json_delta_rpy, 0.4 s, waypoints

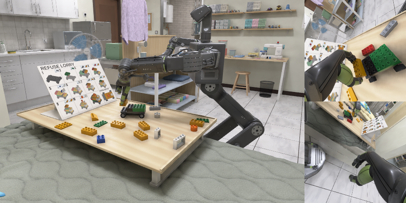R 234 -354 282, 0 0 -100, 64 77 0, 31, tips 15 24 125, 23 70 126, 6 70 125, -10 40 67, -22 39 60. L 515 322 191, 25 2 -97, -2 100 2, 58, tips 14 -11 124, 23 -83 125, 7 -84 125, -10 -43 56, -22 -42 51. Base. Camera 359 1440 529, 0 -96 -29, -100 0 0

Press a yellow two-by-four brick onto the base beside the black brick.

{"right": {"position": {"x": 0.4, "y": -0.3, "z": -0.1}, "rotation": {"roll": -0.1, "pitch": -0.1, "yaw": 0.0}, "thumb": {"thumb_x": -0.3, "thumb_y": -0.8, "thumb_z": 0.1}, "index": {"index_x": -0.1, "index_y": -0.6, "index_z": -0.4}, "middle": {"middle_x": 0.0, "middle_y": -0.3, "middle_z": 0.3}, "ring": {"ring_x": 0.0, "ring_y": 0.0, "ring_z": 0.1}, "little": {"little_x": 0.3, "little_y": 0.0, "little_z": 0.2}}, "left": {"position": {"x": -1.1, "y": 2.2, "z": -3.1}, "rotation": {"roll": 0.0, "pitch": 0.0, "yaw": 0.1}, "grip": 0.45, "thumb": {"thumb_x": 1.9, "thumb_y": -32.5, "thumb_z": -6.9}, "index": {"index_x": -2.0, "index_y": 17.6, "index_z": -2.0}, "middle": {"middle_x": 0.2, "middle_y": 16.9, "middle_z": -3.8}, "ring": {"ring_x": -0.5, "ring_y": 0.5, "ring_z": 0.1}, "little": {"little_x": 0.6, "little_y": 0.4, "little_z": 0.4}}, "base": {"forward": 0.2, "left": -0.2, "turn_left": 0.0}}
